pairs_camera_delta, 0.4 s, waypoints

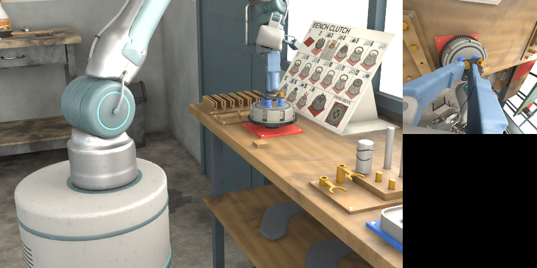R 203 -130 1422, 0 99 -13, -3 -13 -99, 13. Base. Camera 437, -3 -95 -31

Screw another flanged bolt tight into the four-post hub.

position x=+0 y=+6 z=+2 rotation rx=+0.4 ry=-0.1 rz=-0.2 | base forward=+0 left=+0 turn_left=+0.0
